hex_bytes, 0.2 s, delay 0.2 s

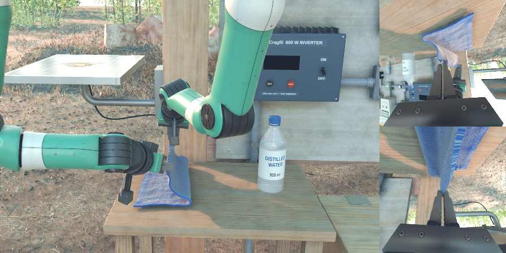R -46 385 1157, -6 68 73, -100 -9 1, 4. L -52 384 925, 35 45 82, -91 -2 40, 2. Base. Camera 491, 0 29 96, 100 -1 0

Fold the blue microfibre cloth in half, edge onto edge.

7FA7EB7FD807802808EE67F27EA8077F77EC805FFC800800800
